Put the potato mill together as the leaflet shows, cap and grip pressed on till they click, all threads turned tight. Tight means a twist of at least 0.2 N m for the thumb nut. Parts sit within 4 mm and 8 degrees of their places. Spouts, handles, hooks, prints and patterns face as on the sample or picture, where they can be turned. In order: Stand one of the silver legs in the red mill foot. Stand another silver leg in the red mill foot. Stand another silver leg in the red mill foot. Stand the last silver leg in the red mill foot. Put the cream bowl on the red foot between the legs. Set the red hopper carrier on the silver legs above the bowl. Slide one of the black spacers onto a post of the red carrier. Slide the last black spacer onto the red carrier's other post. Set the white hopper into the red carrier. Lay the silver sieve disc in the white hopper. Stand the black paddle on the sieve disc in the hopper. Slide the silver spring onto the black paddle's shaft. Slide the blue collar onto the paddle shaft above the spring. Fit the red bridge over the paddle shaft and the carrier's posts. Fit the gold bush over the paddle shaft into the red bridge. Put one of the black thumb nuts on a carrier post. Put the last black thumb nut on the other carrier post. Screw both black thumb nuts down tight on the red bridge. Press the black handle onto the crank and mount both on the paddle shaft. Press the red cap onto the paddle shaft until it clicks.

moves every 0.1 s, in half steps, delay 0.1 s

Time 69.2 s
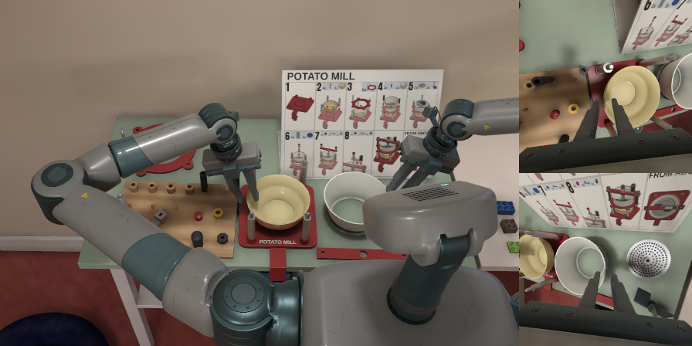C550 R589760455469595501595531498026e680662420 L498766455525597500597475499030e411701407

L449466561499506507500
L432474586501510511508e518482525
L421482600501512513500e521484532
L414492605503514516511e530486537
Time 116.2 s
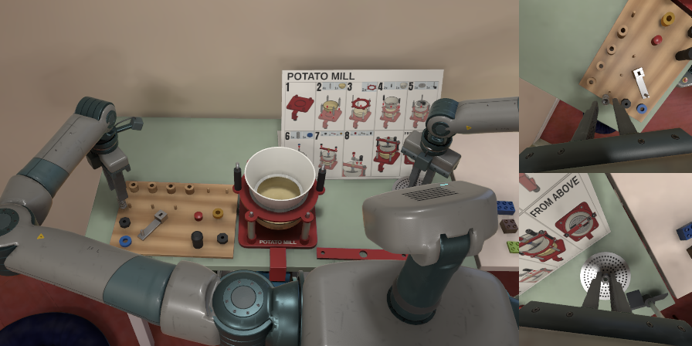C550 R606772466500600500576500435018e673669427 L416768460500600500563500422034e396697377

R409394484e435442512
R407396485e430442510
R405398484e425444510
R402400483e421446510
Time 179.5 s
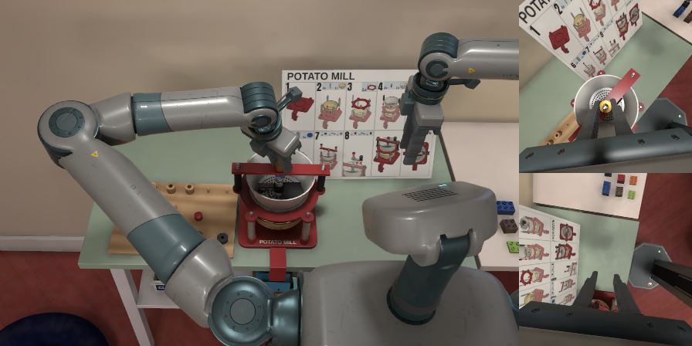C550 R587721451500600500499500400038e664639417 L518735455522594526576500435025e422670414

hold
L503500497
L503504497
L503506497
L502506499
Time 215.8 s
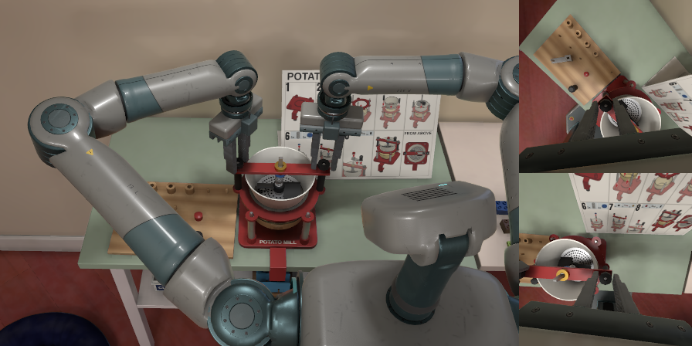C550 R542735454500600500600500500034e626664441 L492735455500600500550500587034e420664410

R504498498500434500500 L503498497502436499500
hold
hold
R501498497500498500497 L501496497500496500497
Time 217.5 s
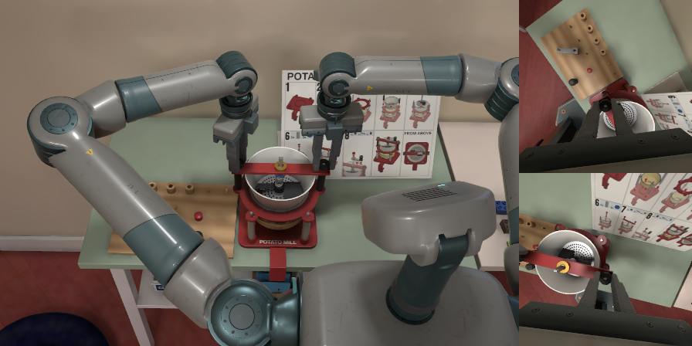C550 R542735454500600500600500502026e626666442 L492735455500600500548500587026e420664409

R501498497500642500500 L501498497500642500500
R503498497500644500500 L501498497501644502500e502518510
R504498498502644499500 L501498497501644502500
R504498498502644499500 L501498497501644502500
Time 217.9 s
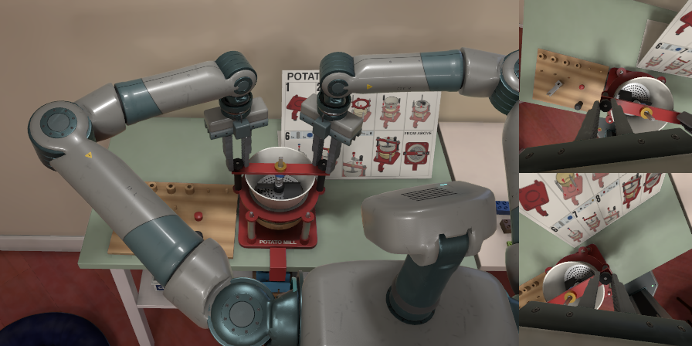C550 R542735454500600500571500429026e625659440 L492735455500600500597500525026e419667410

R504498498500646500500e488458483 L501498497500644500500e501518506
R504498498500646500500 L501498497500644500500
R504498498500646500500 L501498497501644502500
R504498498502644499500 L501498497501646502500e502518508
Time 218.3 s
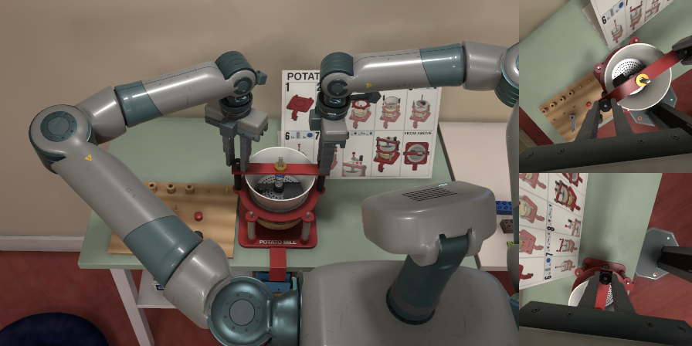C550 R542735454500600500495500400027e624652437 L492735455500600500584500445026e419670411

R504498498502644499500e478452475 L502498499501646502500
R504498498502644499500 L502498499501646502500
R504498498500646500500 L502498499501644502500
R504498498500646500500e469448470 L501498497500644500500e502518508
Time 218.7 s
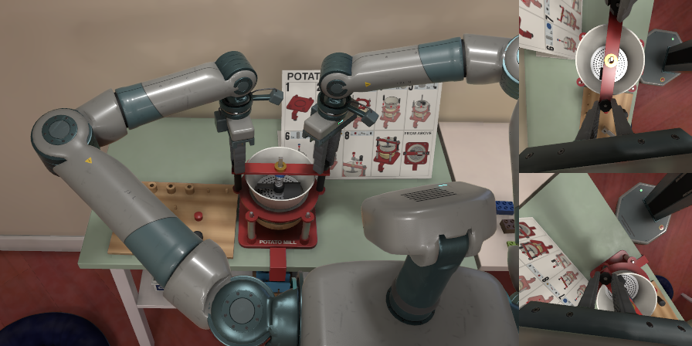C550 R542735454500600500422500437027e621644433 L492735455500600500515500401026e419673412

R504498498499644498500 L501498497500644500500
R503496497499644498500 L501498497500646500500
R503496497499644498500 L501498497501646502500e501516506
R503496497502644499500 L502498499501644502500
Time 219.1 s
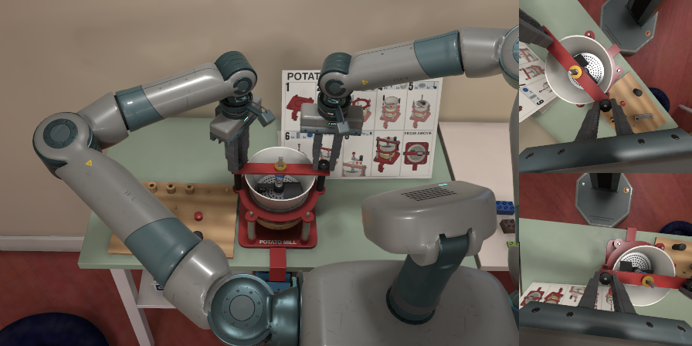C550 R542735454500600499401500516027e617635427 L492735455500600500437500423026e419676413

R504496498502644499500 L502498499500644500500
R502496499501644497500e443452452 L502498499500644500500e502514505
R502496499500646500500 L501498497500646500500
R502496499500646500500 L501498497500646500500
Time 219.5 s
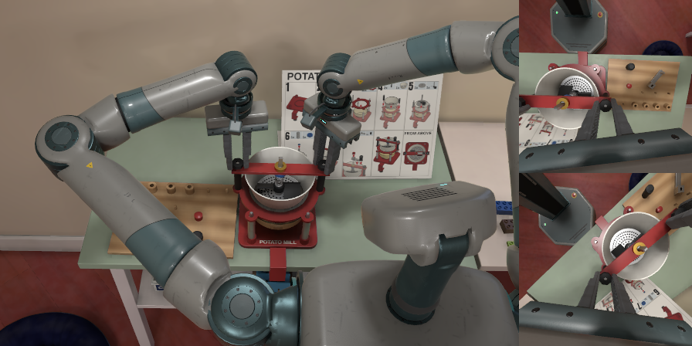C550 R542735454500600500445500584027e609627420 L492735455500600500400500495026e419679414

R502496499500642500500 L503498497500642500500e500514504
R502496499501624497500 L503498497500624500500
R502496499501600497500 L503498497500602500500
R502496499502564499500 L503498497500566500500
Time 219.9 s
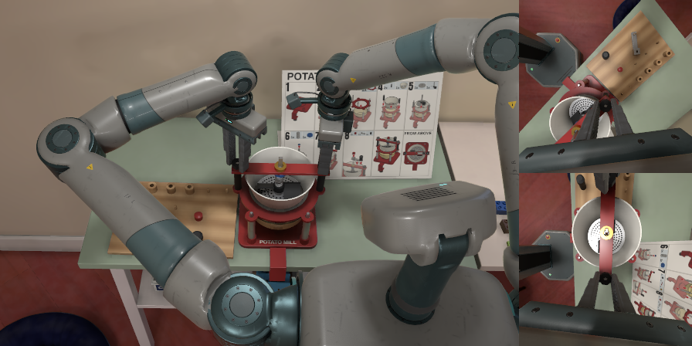C550 R542735454500600500520500598027e599620412 L492735455500600500425500566026e419680414

hold
L504498498
hold
hold
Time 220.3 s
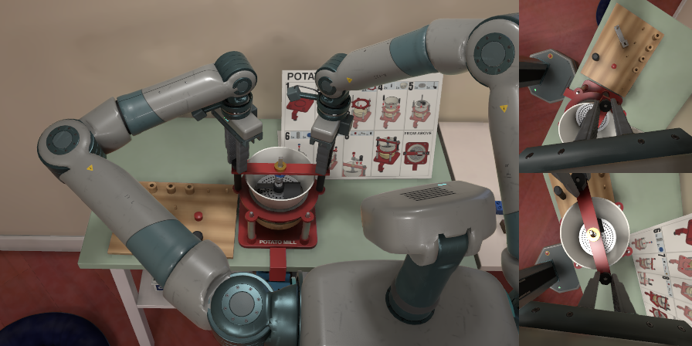C550 R542735454500600500540500592026e595618408 L492735455500600500441500581026e419682415

R501496497500500500500
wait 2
R501496497500500500510 L504498498500500500510
R501496497500500500508 L504498498500500500508
hold
L501498497
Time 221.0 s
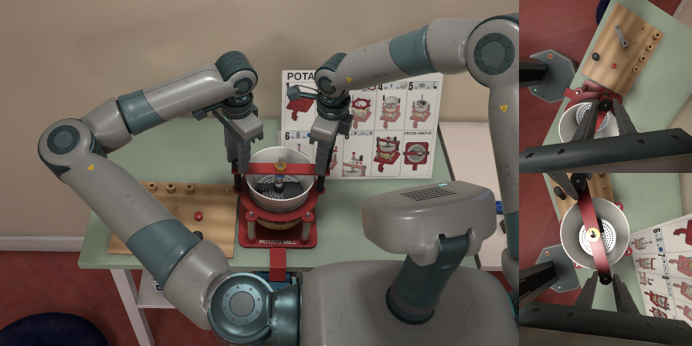C550 R542735454500600500540500592034e595618408 L492735455500600500441500581034e419682415

R504500498500486500500 L501498497500486500500
R504500498500460500500 L501498497500460500500
R504498498500426500500 L501498497500426500500e498492496
R503498497500394500500 L502498499500394500500
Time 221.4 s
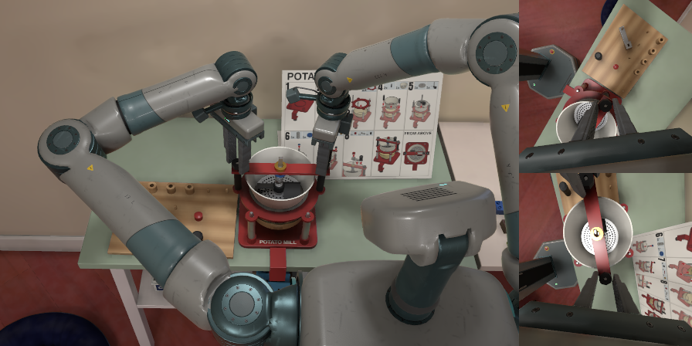C550 R542735454501600500528500596034e596618409 L492735455500600500431500573034e419682415

R503498497500372500500 L502498499500372500500
R503498497500362500500 L501496497501360502500e501486497
R502498499500358500500 L501498497501356502500
R502498499501358502500 L503498497500356500500e500482496
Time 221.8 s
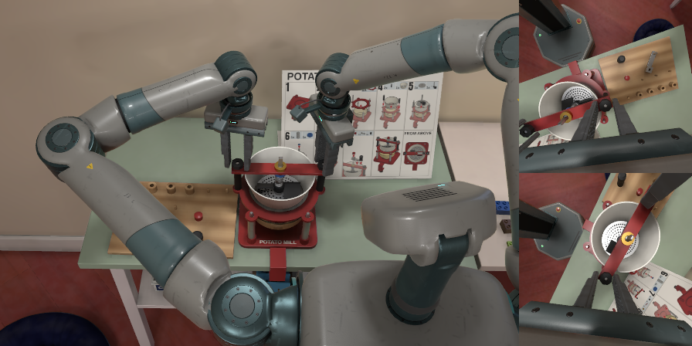C550 R542735454501600500457500590034e605623416 L492735455500600500400500509034e419680414

R502498499499356503500 L504498498502356499500
R502498499500356500500 L501496497500356500500
R502500499500356500500 L501498497500356500500e503482497
R502498499500356500500 L501498497500356500500
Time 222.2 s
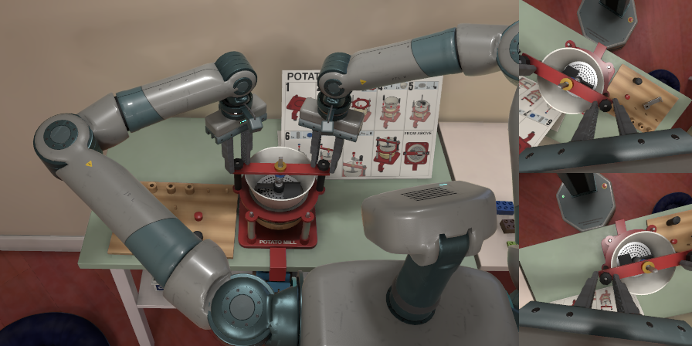C550 R542735454500600500404500529034e614632425 L492735455500600500427500432034e419677413

R504498498500356500500 L501496497500356500500
R503498497500356500500e527556534 L504496498500354500500
R501498497500356500500 L504498498500354500500
R501498497500356500500 L504498498500356500500e504482498
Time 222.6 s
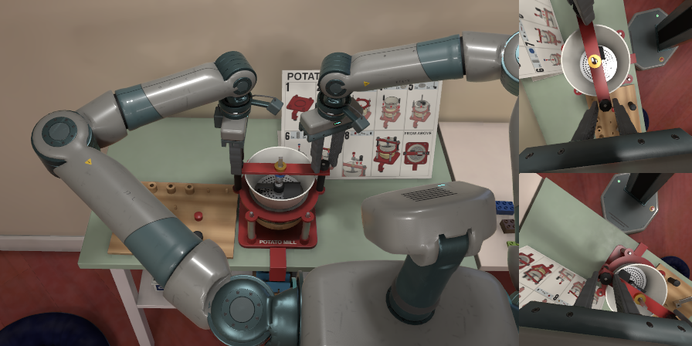C550 R542735454500600500414500448034e620641431 L492735455500600500501500400034e419674412

R502498499500356500500 L501498497500356500500
R502500499498356501500e516552526 L501498497500356500500
R501500497498356501500 L501498497500354500500
R501498497500356500500 L501498497500354500500e505480498
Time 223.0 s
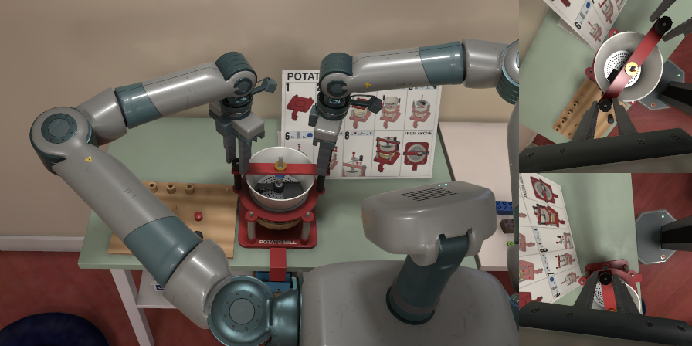C550 R542735454500600500481500402034e623650436 L492735455500600500575500434034e419671412

R501498497500356500500 L501496497500356500500
R503498497500356500500 L503498497500356500500
R503500497500356500500e506546517 L504498498500356500500e504482498
R504500498500356500500 L502498499500356500500
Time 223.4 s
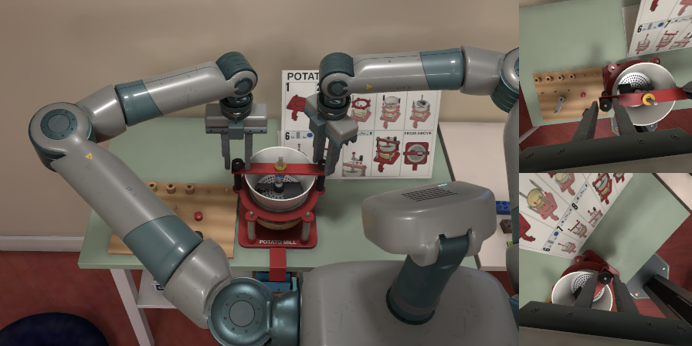C550 R542735454500600500560500420034e625657439 L492735455500600500599500511034e419668411

R502498499500356500500 L502496499500356500500
R501498497500354500500e501538513 L503498497500354500500e505480496
R501498497500366500500 L503498497500366500500
R503498497500384500500 L501498497500384500500
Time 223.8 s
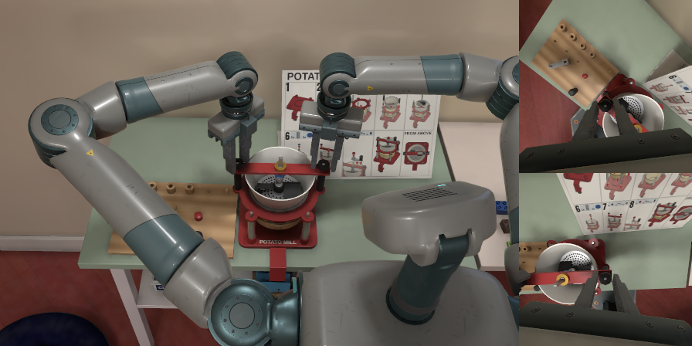C550 R542735454500600500600500491034e626664441 L492735455500600500558500581034e420665410

R501498497500416500500 L502496499502418499500
L502498499502452499500
R501498497500480500500
L503498497500494500500
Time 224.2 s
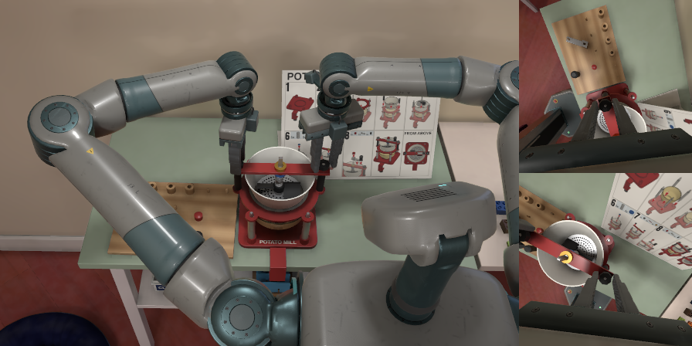C550 R542735454500600500594500535034e626668442 L492735455500600500516500599034e420663409

R504498498500498500497 L503496497500500500497
R504500498500500500496 L503496497500500500496
hold
R501498497500500500497 L501498497500500500497
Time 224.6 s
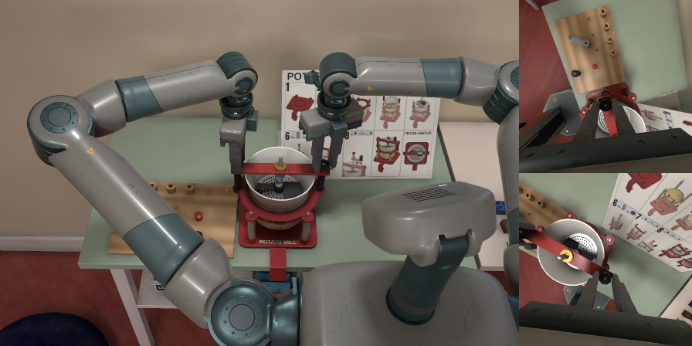C550 R542735454500600500593500537030e626668443 L492735455500600500515500599030e420663409

R501498497
R501498497500500500497 L501498497500500500497
hold
hold
R504498498500514500500 L502498499500514500500
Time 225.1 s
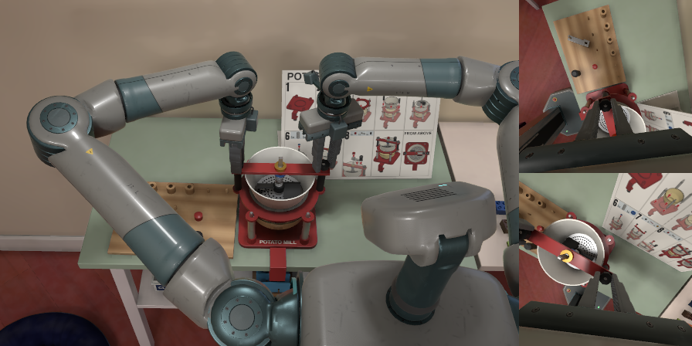C550 R542735454500600500593500537026e626668443 L492735455500600500515500599026e420663409

R504498498500540500500 L502498499500540500500e502502505
R504498498500574500496 L502498499500574500496
R504498498500606500509e497474493 L502498499501606502509
R501498497500628500500 L501498497501628502500
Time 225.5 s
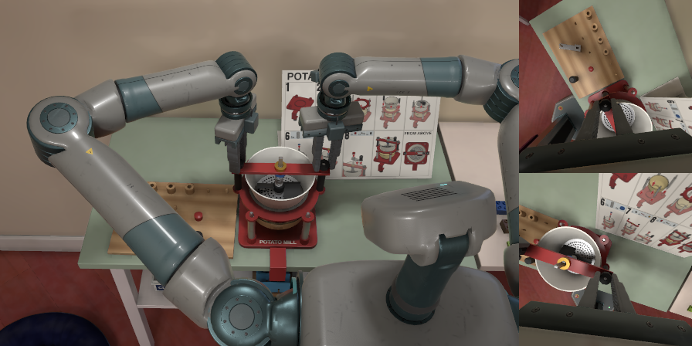C550 R542735454500600500599500511026e626667442 L492735455500600500541500591026e420663409

R503498497500640500500 L501498497501640502500e499520507
R504498498500644500500 L501498497500644500500
R504498498500646500500e492460486 L501498497500644500500
R504498498500646500500 L501498497500644500500
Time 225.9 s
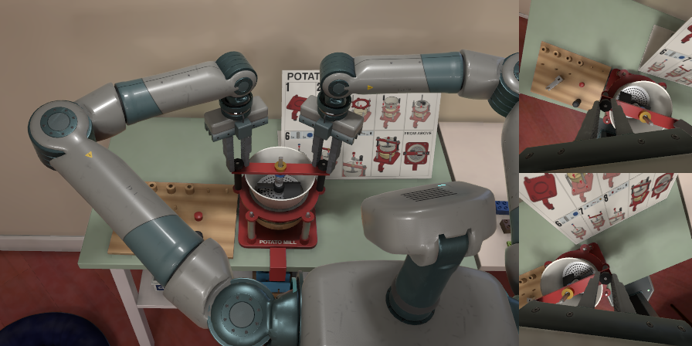C550 R542735454500600500578500437026e626661440 L492735455500600500594500535026e420667410

R504498498502646499500 L501498497501644502500e500520509
R504498498501644497500 L501498497501644502500
R504498498499644498500 L501498497501644502500e502516508
R503498497500644500500 L501498497501646502500
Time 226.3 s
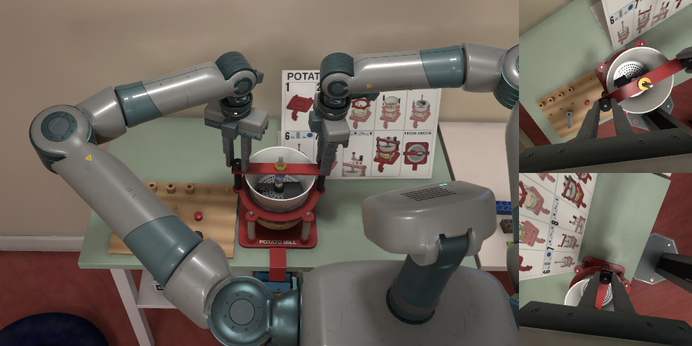C550 R542735454500600500505500400027e625654438 L492735455500600500589500454026e419670411

R503498497500646500500e482452475 L501498497501646502500e501514506
R503498497502646499500 L501498497501646502500
R504498498502644499500 L501498497500644500500
R504498498502644499500 L502498499500644500500e502518508
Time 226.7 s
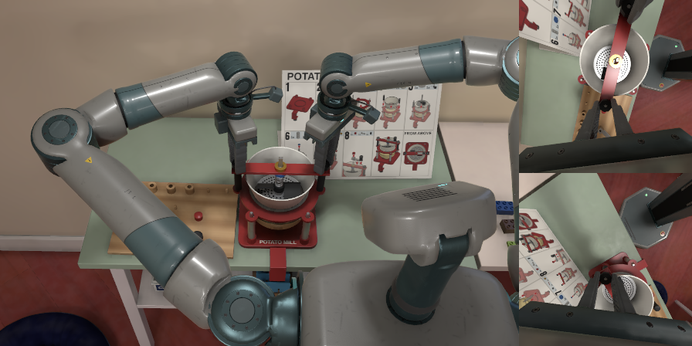C550 R542735454500600500429500430027e622646434 L492735455500600500525500403026e419673412

R504498498500644500500 L502498499500644500500
R504498498500646500500e465448467 L502498499501644502500
R504498498499644498500 L501498497501646502500
R502498499499644498500 L501498497500646500500e500514504
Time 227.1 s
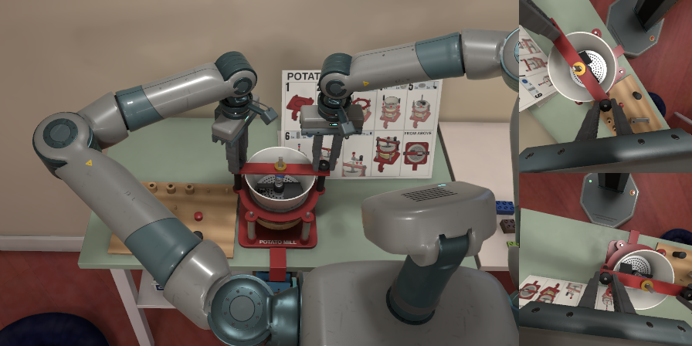C550 R542735454499600500400499505027e618638429 L492735455500600500446500416026e419676413

R502496499499644498500 L501498497500646500500
R502496499502646499500 L503498497500644500500
R502496499502646499500 L503498497500644500500e503516507
R501496497502644499500 L503498497500644500500
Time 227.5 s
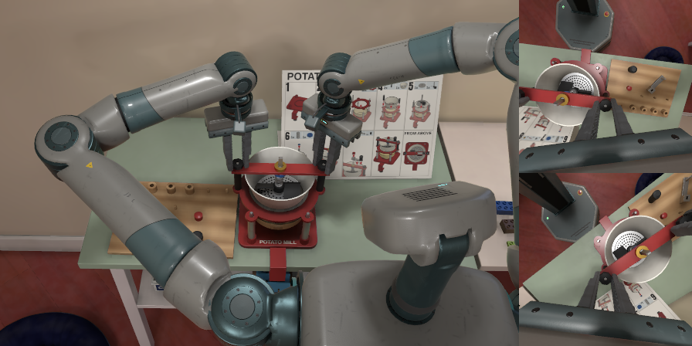C550 R542735454500600500437500578027e611629422 L492735455500600500401500484026e419678414

R501496497500644500500 L504498498500646500500
R501496497500634500500 L504498498500634500500e500514504
R502496499500614500500 L504498498500616500500
R502496499500582500500 L504498498500584500500
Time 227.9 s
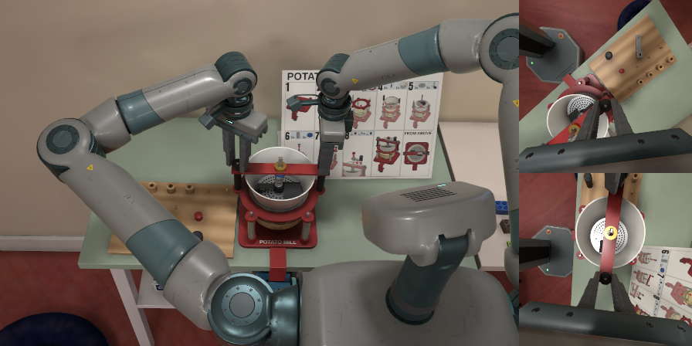C550 R542735454499600500513500599027e602622414 L492735455500600500420500561026e419681414

R502496499502548499500 L504498498500548500500
hold
hold
R502496499500500500500
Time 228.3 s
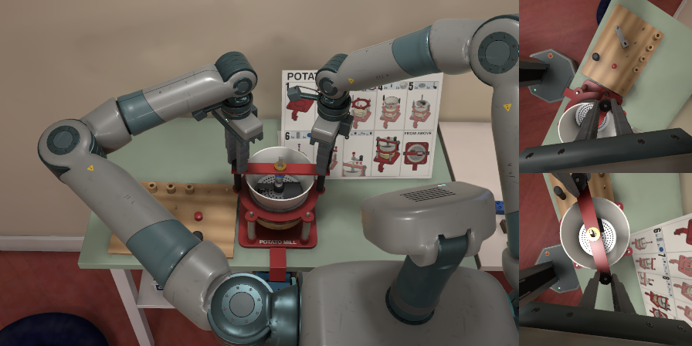C550 R542735454500600500540500592027e597619410 L492735455500600500441500581026e419682415

hold
hold
R501496497500500500510 L501498497500500500510
R501496497500500500508 L501498497500500500508
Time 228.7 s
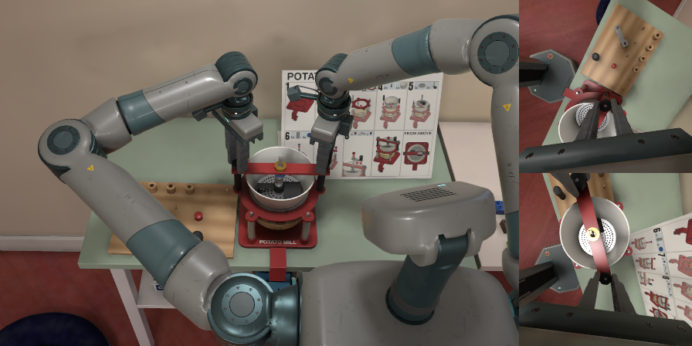C550 R542735454500600500540500592026e597619410 L492735455500600500441500581029e419682415

hold
hold
R503500497500496500500 L502498499500496500500
R503500497500474500500 L504498498500474500500
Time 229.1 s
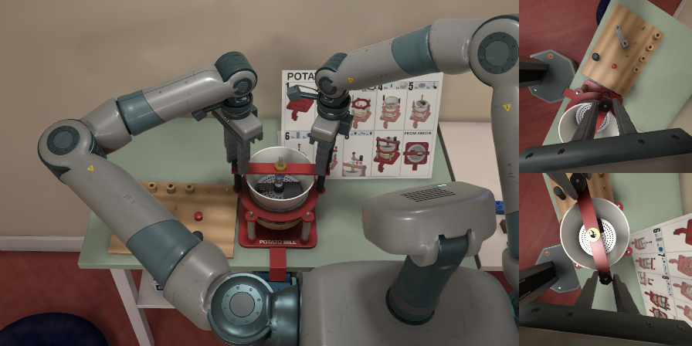C550 R542735454500600500540500592034e597619410 L492735455500600500441500581034e419682415

R503498497500444500500 L504498498500444500500
R504498498500408500500 L503498497502408499500e498488495
R504498498500382500500 L501498497502382499500
R504500498500366500500 L501498497500366500500
